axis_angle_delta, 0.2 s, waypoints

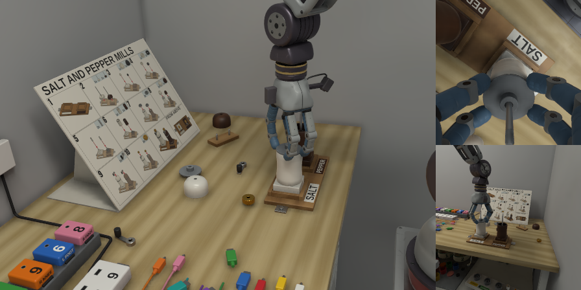R 611 -197 963, 0 0 -100, -65 76 0, 34, tips 19 -25 146, 18 26 146, -18 27 146, -18 -26 146. Base. Camera 435 616 1376, 34 -83 -44, -93 -36 -6

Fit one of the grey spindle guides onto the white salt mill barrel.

position: 0.0 0.0 0.0; gripper: 3.6; thumb: 0.0 -0.1 0.0; index: 0.0 0.1 0.0; middle: 0.0 0.1 0.0; ring: 0.0 -0.1 0.0
